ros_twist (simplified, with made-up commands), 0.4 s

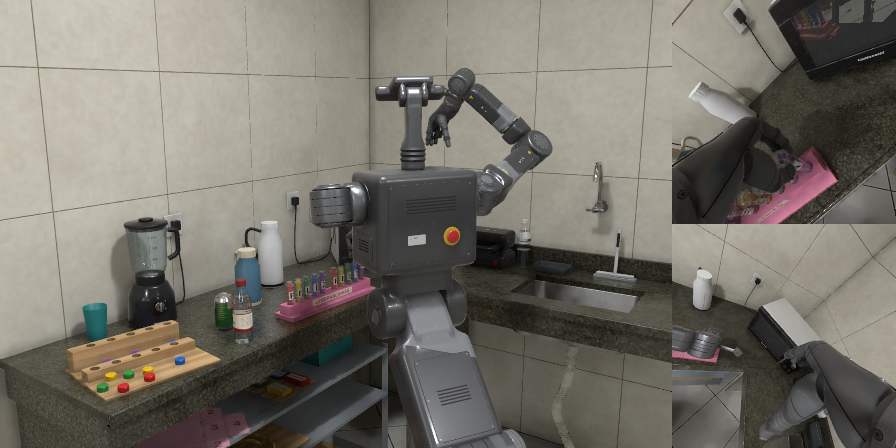R 392 -330 539, 0 0 -100, 100 0 0, 96, tips 15 -12 123, 21 106 124, 4 106 125, -13 107 122, -28 104 102. L 572 -128 128, 0 0 -100, -94 -33 0, 13, tips 15 -33 124, 24 -61 125, 6 -61 125, -10 -42 56, -22 -42 51. Base. Camera -1383 804 681, 90 -39 -19, -40 -92 -1

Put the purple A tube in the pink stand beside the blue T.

right_twist: {linear: {x: 0.000, y: 0.000, z: 0.000}, angular: {x: 0.00, y: 0.00, z: 0.00}}
right_gripper: {position: 0.096}
right_thumb: {thumb_x: 0.000, thumb_y: 0.000, thumb_z: 0.000}
right_index: {index_x: 0.000, index_y: 0.000, index_z: 0.000}
right_middle: {middle_x: 0.000, middle_y: 0.000, middle_z: 0.000}
right_ring: {ring_x: 0.000, ring_y: 0.000, ring_z: 0.000}
right_little: {little_x: 0.000, little_y: 0.000, little_z: 0.000}
left_twist: {linear: {x: -0.001, y: 0.003, z: -0.055}, angular: {x: 0.00, y: 0.00, z: 0.00}}
left_gripper: {position: 0.001}
left_thumb: {thumb_x: 0.000, thumb_y: 0.000, thumb_z: 0.000}
left_index: {index_x: 0.000, index_y: 0.000, index_z: 0.000}
left_middle: {middle_x: 0.000, middle_y: 0.000, middle_z: 0.000}
left_ring: {ring_x: 0.000, ring_y: 0.000, ring_z: 0.000}
left_little: {little_x: 0.000, little_y: 0.000, little_z: 0.000}
cmd_vel: {linear: {x: 0.000, y: 0.000}, angular: {z: 0.000}}
